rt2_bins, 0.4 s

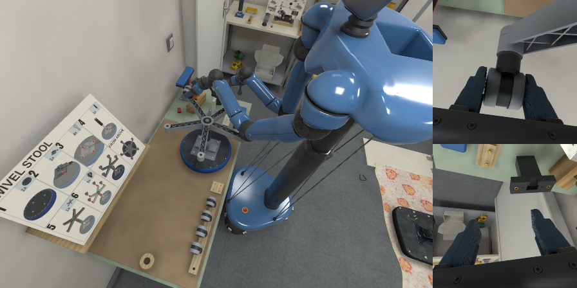R 366 -430 262, 23 -52 -82, 91 41 0, 72. L 607 -173 350, 70 -11 -71, 15 99 0, 51. Base. Camera 310 678 1129, 7 -57 -82, -97 -22 7

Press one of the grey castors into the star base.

0 128 128 128 128 128 128 60 128 128 132 128 128 128 145 128 128 128
